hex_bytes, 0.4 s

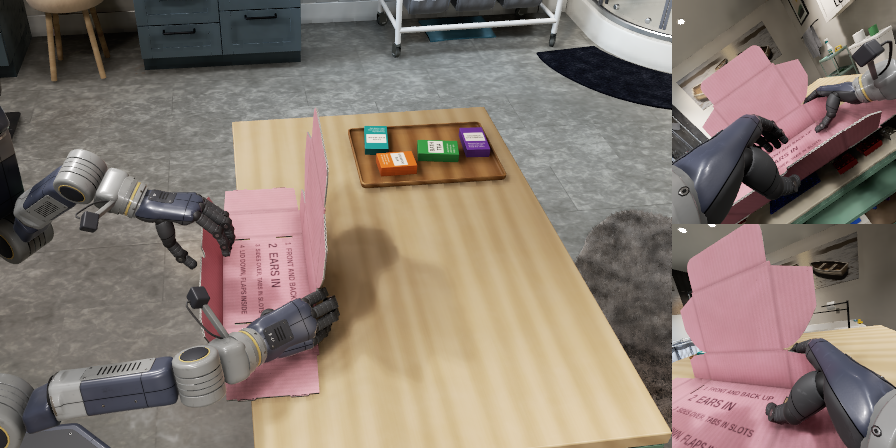R -49 892 948, 18 50 85, 90 -43 6, 64, tips 16 8 124, 21 87 125, 3 88 125, -12 90 122, -27 79 111. L -204 847 1020, 46 88 -11, -88 47 0, 51, tips 15 -14 124, 21 -80 125, 4 -80 125, -12 -81 122, -28 -83 109. Base. Camera 1783, 1 61 79, 100 -1 0

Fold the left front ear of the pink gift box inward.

8008008008008008004DA8008008008008008008008008008008008008008008007557F27F27E98367E65E17FE8568008017A68028017A77FF8007B18007FF7BC805800800800
